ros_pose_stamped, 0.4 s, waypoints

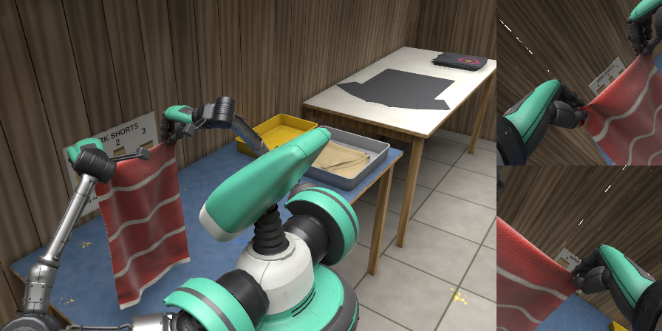R 496 -119 499, 52 5 -85, 85 10 52, 1, tips 14 36 125, 22 51 126, 2 53 127, -13 47 122, -28 49 110. L 496 104 505, 48 -22 -85, -77 36 -53, 0, tips 17 -37 124, 22 -52 126, 2 -50 126, -12 -47 122, -28 -49 109. Base. Camera -384 582 1035, 56 -66 -50, -77 -63 -3
right_pose: {position: {x: 0.4957, y: -0.1194, z: 0.4994}, orientation: {x: 0.639, y: 0.719, z: 0.201, w: 0.184}}
right_gripper: {position: 0.0008}
right_thumb: {thumb_x: 0.0145, thumb_y: 0.0358, thumb_z: 0.1247}
right_index: {index_x: 0.0217, index_y: 0.0507, index_z: 0.1258}
right_middle: {middle_x: 0.0017, middle_y: 0.0526, middle_z: 0.1267}
right_ring: {ring_x: -0.0128, ring_y: 0.0469, ring_z: 0.1217}
right_little: {little_x: -0.0281, little_y: 0.0492, little_z: 0.1095}
left_pose: {position: {x: 0.4956, y: 0.1041, z: 0.5047}, orientation: {x: -0.516, y: 0.811, z: -0.232, w: 0.149}}
left_gripper: {position: 0.0000}
left_thumb: {thumb_x: 0.0168, thumb_y: -0.0375, thumb_z: 0.1240}
left_index: {index_x: 0.0224, index_y: -0.0524, index_z: 0.1263}
left_middle: {middle_x: 0.0015, middle_y: -0.0496, middle_z: 0.1259}
left_ring: {ring_x: -0.0122, ring_y: -0.0469, ring_z: 0.1218}
left_little: {little_x: -0.0281, little_y: -0.0492, little_z: 0.1088}
base: {forward: 0.0000, left: 0.0000, turn_left: 0.000}

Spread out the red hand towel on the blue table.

right_pose: {position: {x: 0.4954, y: -0.1198, z: 0.4996}, orientation: {x: 0.639, y: 0.719, z: 0.201, w: 0.184}}
right_gripper: {position: 0.0000}
right_thumb: {thumb_x: 0.0205, thumb_y: 0.0779, thumb_z: 0.1015}
right_index: {index_x: 0.0179, index_y: 0.0258, index_z: 0.1127}
right_middle: {middle_x: 0.0047, middle_y: 0.0391, middle_z: 0.1188}
right_ring: {ring_x: -0.0127, ring_y: 0.0468, ring_z: 0.1217}
right_little: {little_x: -0.0280, little_y: 0.0492, little_z: 0.1095}
left_pose: {position: {x: 0.4955, y: 0.1038, z: 0.5050}, orientation: {x: -0.516, y: 0.811, z: -0.231, w: 0.149}}
left_thumb: {thumb_x: 0.0203, thumb_y: -0.0760, thumb_z: 0.1022}
left_index: {index_x: 0.0178, index_y: -0.0256, index_z: 0.1124}
left_middle: {middle_x: 0.0055, middle_y: -0.0371, middle_z: 0.1190}
left_ring: {ring_x: -0.0122, ring_y: -0.0470, ring_z: 0.1218}
left_little: {little_x: -0.0280, little_y: -0.0492, little_z: 0.1088}
base: {forward: -0.0091, left: -0.0240, turn_left: 0.000}
